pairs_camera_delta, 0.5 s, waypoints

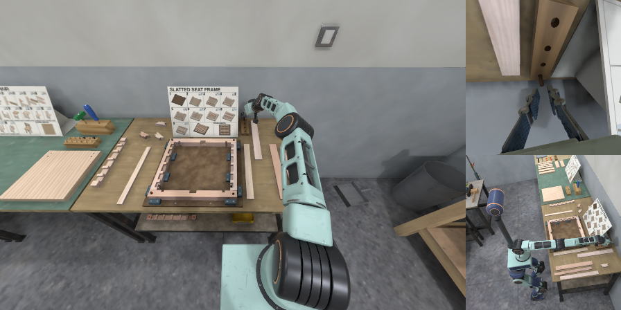R 82 -280 1057, -28 -2 96, -91 31 -26, 22. Base. Head 0 49. Camera 688, 0 -66 -75

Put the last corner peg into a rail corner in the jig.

position x=+0 y=+8 z=+8 | base forward=+0 left=+0 turn_left=+0.0 | head pan=+0.0 tilt=-0.1
